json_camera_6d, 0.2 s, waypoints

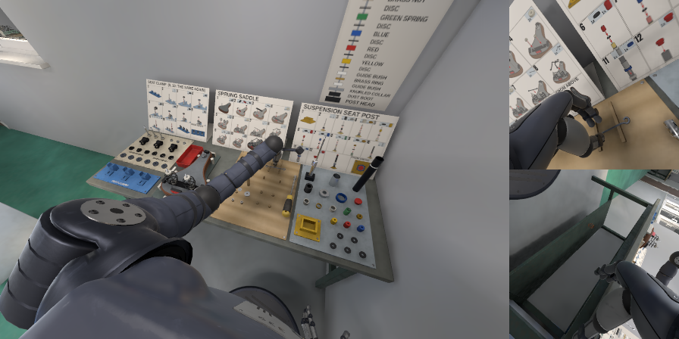R 233 501 553, 52 -41 75, -86 -21 47, 96, tips 15 -12 123, 21 106 124, 4 106 125, -13 107 122, -28 104 102. L 104 -37 842, 0 66 75, -18 74 -65, 16, tips 15 -31 124, 24 -62 125, 6 -63 126, -10 -40 66, -21 -39 60. Head 32 49. Camera 1448, 0 -66 -75
{"right": {"position": [0.233, 0.501, 0.553], "rotation": [0.034, 0.889, 0.456, -0.855, -0.210, 0.474], "gripper": 0.096, "thumb": [0.015, -0.012, 0.123], "index": [0.021, 0.106, 0.124], "middle": [0.004, 0.106, 0.125], "ring": [-0.013, 0.107, 0.122], "little": [-0.028, 0.104, 0.102]}, "left": {"position": [0.104, -0.037, 0.842], "rotation": [0.984, 0.136, -0.118, -0.180, 0.739, -0.649], "gripper": 0.016, "thumb": [0.015, -0.031, 0.124], "index": [0.024, -0.062, 0.125], "middle": [0.006, -0.063, 0.126], "ring": [-0.010, -0.040, 0.066], "little": [-0.021, -0.039, 0.060]}, "head": [0.551, 0.849]}

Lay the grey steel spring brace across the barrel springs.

{"right": {"position": [0.233, 0.501, 0.553], "rotation": [0.035, 0.889, 0.456, -0.855, -0.210, 0.474], "gripper": 0.096, "thumb": [0.015, -0.012, 0.123], "index": [0.021, 0.106, 0.124], "middle": [0.004, 0.106, 0.125], "ring": [-0.013, 0.107, 0.122], "little": [-0.028, 0.104, 0.102]}, "left": {"position": [0.107, -0.033, 0.851], "rotation": [0.985, 0.129, -0.112, -0.171, 0.740, -0.650], "gripper": 0.016, "thumb": [0.015, -0.031, 0.123], "index": [0.024, -0.061, 0.125], "middle": [0.006, -0.063, 0.125], "ring": [-0.010, -0.041, 0.066], "little": [-0.021, -0.039, 0.060]}, "head": [0.551, 0.850]}
